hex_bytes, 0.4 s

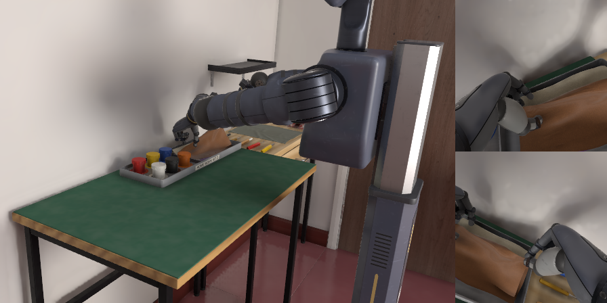R -4 426 1724, -24 96 -13, -86 -15 49, 0, tips 14 41 124, 17 51 126, 7 45 63, -10 43 56, -22 42 51. L -121 487 1590, 16 94 30, 87 1 -50, 21, tips 15 -22 124, 15 -72 125, 6 -44 74, -10 -40 66, -22 -39 60. Base. Camera 541, 2 31 95, 100 -5 0

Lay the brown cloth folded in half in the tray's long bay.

800800800800800800FFF8008008008008008008008008008008008008008008007D77F98B9800800800C65800800800800800800800800800800800800800800800800800800
